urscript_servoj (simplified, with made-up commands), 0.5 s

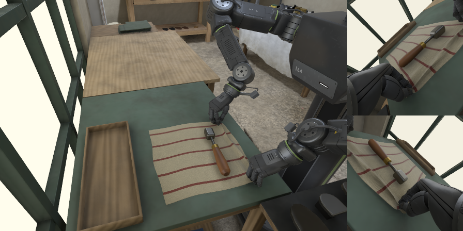R joints 105 26 -129 128 -143 61 -66, 434 -41 12, 0 7 -100, 98 18 2, 0, tips 13 35 103, 18 41 105, 7 45 105, -11 39 102, -24 40 92. L joints -57 123 26 134 28 -41 98, 430 213 12, 0 -7 -100, -99 17 -2, 0, tips 13 -30 105, 18 -41 105, 3 -40 104, -10 -38 103, -23 -40 92. Torso joints 631. Base. Camera 751 518 527, -19 -77 -61, -97 25 0
right: servoj([1.8412, 0.4589, -2.2428, 2.2309, -2.4954, 1.0645, -1.1482])
right: rq_move(255)
right: set_thumb([0.013, 0.035, 0.103])
right: set_index([0.018, 0.041, 0.105])
right: set_middle([0.007, 0.045, 0.105])
right: set_ring([-0.011, 0.039, 0.102])
right: set_little([-0.024, 0.040, 0.092])
left: servoj([-0.9896, 2.1497, 0.4550, 2.3346, 0.4802, -0.7209, 1.7131])
left: rq_move(255)
left: set_thumb([0.013, -0.030, 0.105])
left: set_index([0.018, -0.041, 0.105])
left: set_middle([0.003, -0.040, 0.104])
left: set_ring([-0.010, -0.038, 0.103])
left: set_little([-0.023, -0.040, 0.092])
set_torso([0.631])
set_base([0.000, 0.000, 0.0000])

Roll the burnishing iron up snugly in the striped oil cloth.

right: servoj([1.8909, 0.4649, -2.2138, 2.2179, -2.3842, 1.0671, -1.1682])
right: set_thumb([0.018, 0.070, 0.080])
right: set_index([0.015, 0.019, 0.092])
right: set_middle([0.004, 0.034, 0.099])
right: set_little([-0.023, 0.041, 0.092])
left: servoj([-0.8422, 2.2153, 0.3973, 2.2951, 0.6667, -0.5991, 1.5943])
left: set_thumb([0.019, -0.070, 0.078])
left: set_index([0.014, -0.017, 0.091])
left: set_middle([0.004, -0.031, 0.099])
left: set_ring([-0.010, -0.038, 0.102])
set_base([0.000, 0.000, 0.0001])
